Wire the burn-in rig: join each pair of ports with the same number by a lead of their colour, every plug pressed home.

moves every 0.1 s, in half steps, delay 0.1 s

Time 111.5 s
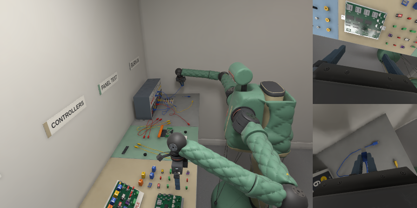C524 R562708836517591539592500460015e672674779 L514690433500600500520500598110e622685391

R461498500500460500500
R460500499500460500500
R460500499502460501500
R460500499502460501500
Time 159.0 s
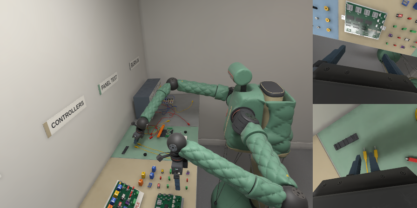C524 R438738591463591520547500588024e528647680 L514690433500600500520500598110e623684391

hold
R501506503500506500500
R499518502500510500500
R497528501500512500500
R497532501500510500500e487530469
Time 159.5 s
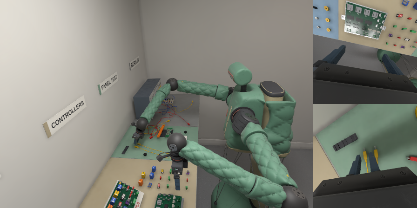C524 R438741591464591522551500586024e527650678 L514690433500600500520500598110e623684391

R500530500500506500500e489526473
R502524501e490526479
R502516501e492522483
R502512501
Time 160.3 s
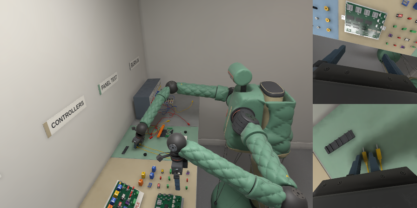C524 R437749591465591523554500584024e526653676 L514690433500600500520500598110e622685391

hold
hold
hold
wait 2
R503480502
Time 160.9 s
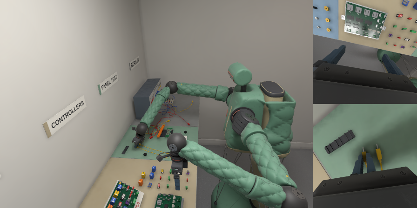C524 R437749591464591523554500584011e526653676 L514690433500600500520500598110e622685391

R503460502
R507434500
R514414500502500501500e506458492
R523402498503498502500e511446495
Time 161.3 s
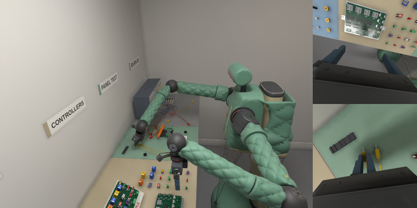C524 R438740591464590523554501584011e528647678 L514690433500600500520500598110e622684391

R528400497502496504500e513448502
R534400496502496504500e515450503
R538396497504496505500e518444502
R543396497506496506500e521442502
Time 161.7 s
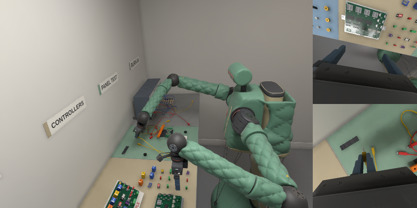C524 R444719590461589524552500585011e532633681 L514690433500600500520500598110e622684391

R544396496503494507500e522444503
R545394494503494507500e523446501
R545394494504494505500e524446500
R543392497506494506500e524446500
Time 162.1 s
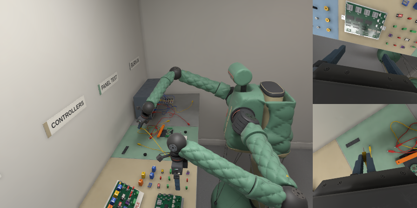C524 R453697589455586524548500588011e539619684 L514690433500600500520500598110e622685391

R537394499504494508500e524450500
R532390500503494507500e526452498
R524386500503494507500e527452496
R517388504503494507500e525456495
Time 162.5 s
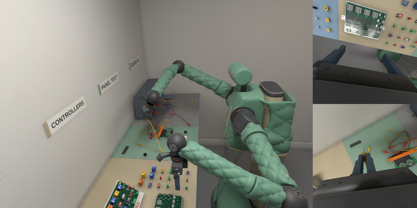C524 R460675588450583525544500590011e546607686 L514690433500600500520500598110e622684391

R509384508504494508500e526458494
R499388512504494508500e523466491
R492386512504494508500e519468489
R484386513502494508500e517470490
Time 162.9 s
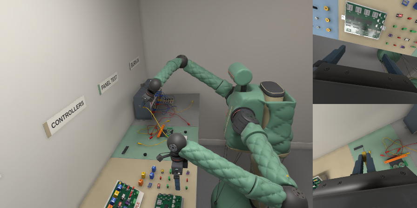C524 R460651589445580524540500592011e554597687 L514690433500600500520500598110e622684391

R480390515502492508500e513474487
R477386516503492509500e513476485
R476388518504494508500e511480481
R477386516502494508500e508480477
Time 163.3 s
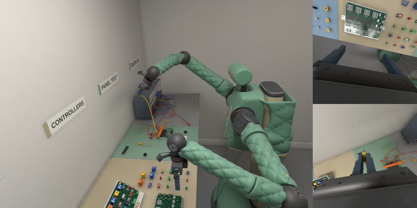C524 R455628592439576523535500594011e558591687 L514690433500600500520500598110e622684391

R478390514502494508500e507482478
R480386515503492509500e508480474
R481388514503492509500e506480470
R486384510502492508500e504480466
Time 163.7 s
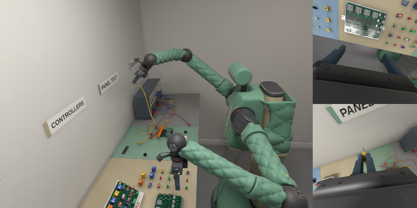C524 R450605595434572521530500595011e562585684 L514690433500600500520500598110e622684391

R488382507502494508500e502480461
R491386506502494508500e502482458
R494388506502494508500e501482455
R498388503503494507500e502482451
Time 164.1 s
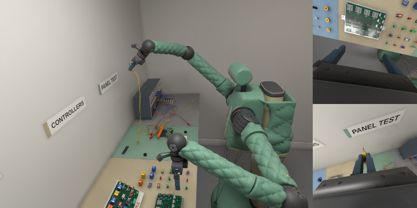C524 R447581596429568519526500597011e565580678 L514690433500600500520500598110e622684391

R499400502503494507500e500484450
R501414503501494506500e500488454
R502432501499496504500e496492459
R502454501499498504500e493498464
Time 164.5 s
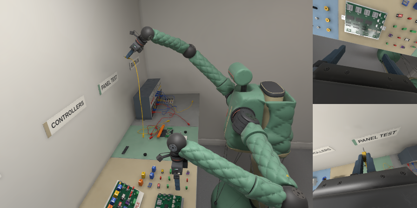C524 R446561596426565516521500598011e567576672 L514690433500600500520500598110e622684391

R503470502
R503486502
hold
hold
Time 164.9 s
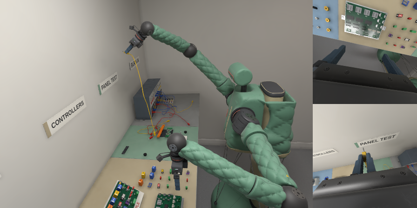C524 R446556596425564516521500598011e568575670 L514690433500600500520500598110e622684391

hold
hold
hold
R505496503
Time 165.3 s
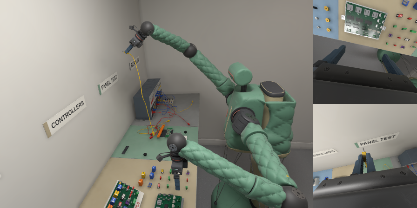C524 R446556596425564516521500598011e568575670 L514690433500600500520500598110e622684391

hold
hold
hold
hold
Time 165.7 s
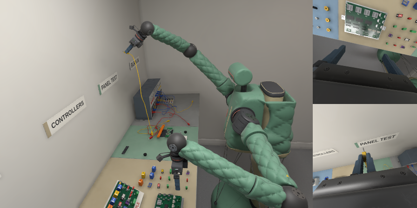C524 R446556596425564516521500598011e568575670 L514690433500600500520500598110e622684391

hold
hold
hold
hold
